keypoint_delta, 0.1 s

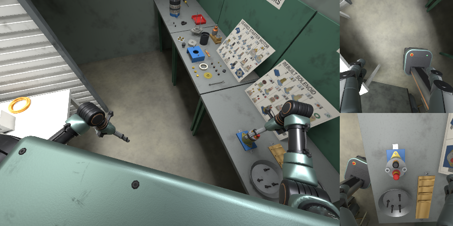R 488 696 280, 0 100 0, 96 0 28, 126, tips 0 -100 128, 12 101 129, -12 101 129. L -288 680 255, 0 100 0, 97 0 -25, 126, tips 0 75 145, 12 -74 147, -12 -74 147. Base. Camera 1660, 0 86 50, 100 0 0

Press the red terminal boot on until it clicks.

R500500500t500497497i500501499m500501499 L500500500 B500500500
